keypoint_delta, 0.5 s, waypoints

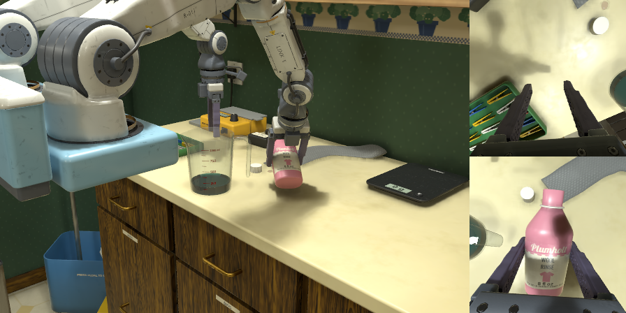R 119 428 1205, -5 87 50, 100 1 9, 65. L -62 405 1406, 0 100 0, 25 0 -97, 53. Camera 1399, 0 33 95, 100 1 0

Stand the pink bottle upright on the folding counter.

R527509441469438549452438576 L500500500500500500500499500
